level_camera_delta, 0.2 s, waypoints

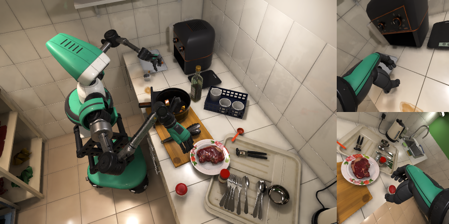R 36 861 514, -1 100 0, 81 1 -58, 54, tips 15 12 124, 21 81 126, 4 81 126, -12 82 122, -27 84 109. L -112 966 1214, 12 99 2, -35 7 -93, 38, tips 15 -20 125, 24 -73 126, 7 -74 126, -10 -40 66, -22 -40 59. Base. Camera 1123, -3 77 63, 100 4 0

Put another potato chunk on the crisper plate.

R500500500t500500500i500500500r500500500l500500500 L474501547499491502499t500500500i500499500m500500500r500499500l500500500 B500500500
